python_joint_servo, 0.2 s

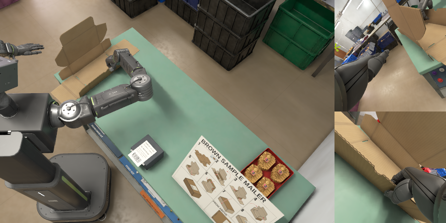R joints 95 71 -112 99 105 -40 -28, 509 -310 834, -2 -3 -100, 68 73 -4, 0, tips 13 34 102, 18 44 104, 4 44 104, -11 43 102, -23 43 92. L joints 104 51 -107 119 68 -46 42, 504 104 929, 5 -5 -100, -80 60 -6, 25, tips 47 -87 62, 23 -121 81, 3 -129 86, -15 -122 82, -34 -103 72. Torso joints 645. Base. Camera -458 -537 2084, 48 -5 -88, -4 -100 4
right.servo_j([1.653, 1.234, -1.960, 1.734, 1.834, -0.693, -0.493])
right.gripper.move(0.000)
right.move_thumb(0.013, 0.034, 0.102)
right.move_index(0.018, 0.044, 0.104)
right.move_middle(0.004, 0.044, 0.104)
right.move_ring(-0.011, 0.043, 0.102)
right.move_little(-0.023, 0.043, 0.092)
left.servo_j([1.807, 0.891, -1.868, 2.074, 1.195, -0.808, 0.733])
left.gripper.move(0.025)
left.move_thumb(0.047, -0.087, 0.062)
left.move_index(0.023, -0.121, 0.081)
left.move_middle(0.003, -0.129, 0.086)
left.move_ring(-0.015, -0.122, 0.082)
left.move_little(-0.034, -0.103, 0.072)
torso.move(0.645)
base.move(0.000, 0.000, 0.000)

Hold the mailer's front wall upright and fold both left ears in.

right.servo_j([1.680, 1.242, -1.994, 1.786, 1.669, -0.648, -0.223])
right.move_thumb(0.019, 0.068, 0.079)
right.move_index(0.016, 0.024, 0.093)
right.move_middle(0.004, 0.032, 0.097)
right.move_ring(-0.009, 0.035, 0.098)
left.move_index(0.022, -0.121, 0.081)
left.move_middle(0.004, -0.129, 0.086)
